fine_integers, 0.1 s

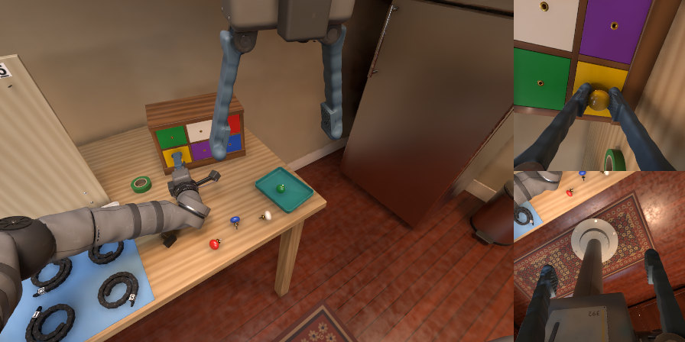R 327 -94 1255, 0 0 -100, 5 -100 0, 124. L 764 98 869, 98 15 -12, -11 -8 -99, 22. Camera 100 -18 1430, 70 -16 -70, -22 -98 0
32703,-9382,125478,31404,744,0,12400,76369,9846,86936,-14149,11371,-10915,2188

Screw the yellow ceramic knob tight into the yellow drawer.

32704,-9382,125475,31411,744,-2,12400,76488,9932,87039,-12058,12985,-8838,1732
